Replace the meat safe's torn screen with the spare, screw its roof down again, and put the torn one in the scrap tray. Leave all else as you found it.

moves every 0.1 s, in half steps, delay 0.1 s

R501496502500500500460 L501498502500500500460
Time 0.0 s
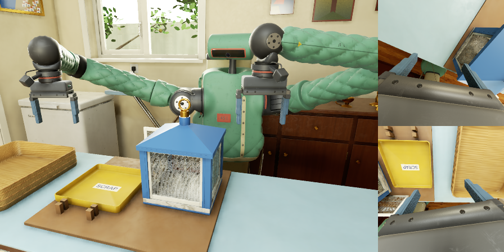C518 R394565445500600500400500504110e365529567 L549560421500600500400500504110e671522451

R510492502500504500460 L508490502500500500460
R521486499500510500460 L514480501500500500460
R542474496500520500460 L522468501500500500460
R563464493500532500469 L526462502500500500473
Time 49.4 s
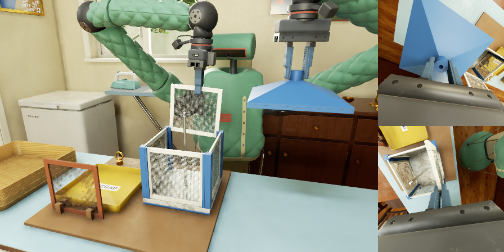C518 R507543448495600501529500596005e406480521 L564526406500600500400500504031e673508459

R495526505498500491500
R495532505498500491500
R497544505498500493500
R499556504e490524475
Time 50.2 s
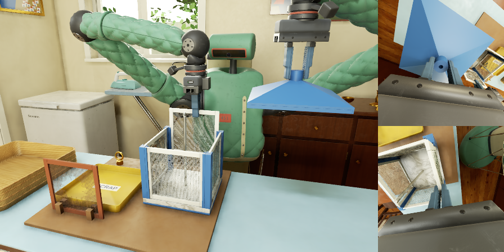C518 R505566448502600500529500596005e400489516 L564526406500600500400500504031e673508459

R501550502
R503534503
R503520503
R501512502500500500525
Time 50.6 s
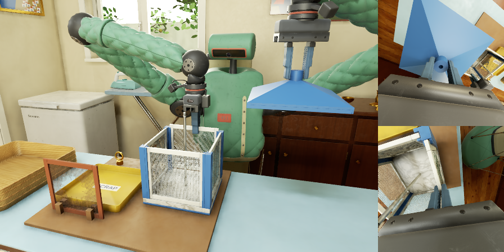C518 R505577448502600500529500596005e400491514 L564526406500600500400500504031e673508459

R501504502
hold
hold
hold
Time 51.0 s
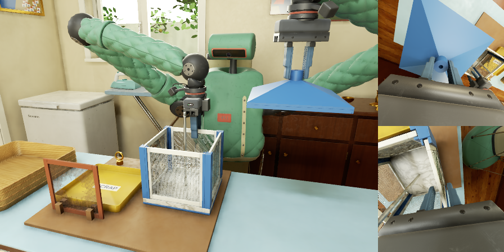C518 R505578448502600500529500596030e400491513 L564526406500600500400500504031e673508459

hold
R501482502
R501464502500500500522 L499496504
R497442505e498498510 L488498507
R484430508e487502521 L470500513
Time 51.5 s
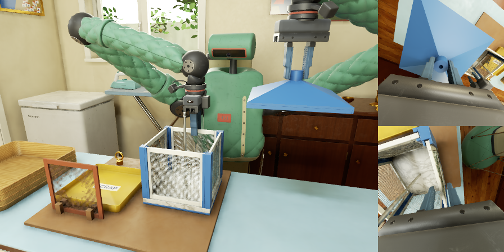C518 R505573448502600500529500596040e399490516 L564527406500600500400500504031e672508459

R452450521500498500500e462520538 L441502521
R422478535e440544551 L415504529
R402492538500498502500e428562561 L400508531
R402498538e430568559 L400508531
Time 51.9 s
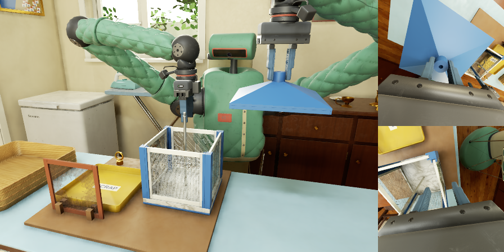C518 R492565453502600500528500596052e387498529 L549528411500600500400500504031e660505455

R406498539e432574560 L404508532
R410496540501498502500e437580559 L408508531
R410496540 L408508531
R406498541500498502500 L404508532
